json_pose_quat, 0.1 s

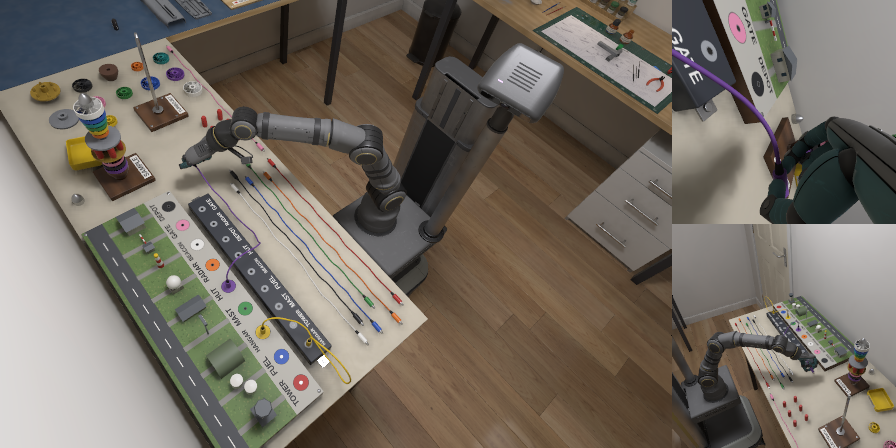R 524 -331 73, 5 -50 -86, 99 -6 10, 3, tips 15 28 90, 16 49 91, 5 38 53. Base. Camera 805 411 987, -43 -33 -84, -75 65 13
{"arm": {"position": [0.524, -0.331, 0.073], "rotation": [0.210, 0.711, 0.653, -0.156], "gripper": 0.003, "thumb": [0.015, 0.028, 0.090], "index": [0.016, 0.049, 0.091], "middle": [0.005, 0.038, 0.053]}, "base": [0.000, 0.000, 0.000]}

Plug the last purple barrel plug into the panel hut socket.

{"arm": {"position": [0.526, -0.305, 0.106], "rotation": [0.167, 0.757, 0.626, -0.078], "gripper": 0.000, "thumb": [0.015, 0.032, 0.089], "index": [0.016, 0.045, 0.090], "middle": [0.005, 0.038, 0.054]}}
